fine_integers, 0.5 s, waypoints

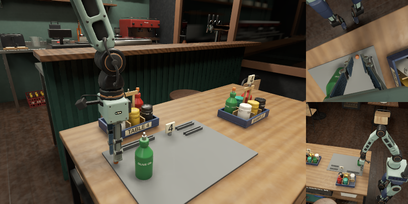R 390 -14 53, 0 0 -100, 14 99 0, 30. Base. Camera 181 -465 416, 57 73 -37, 79 -61 2
39044,-1390,5316,2158,31328,13,2993,0,0,0

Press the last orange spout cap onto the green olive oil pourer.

39125,-1303,3622,2175,31321,21,2994,15,-2,0
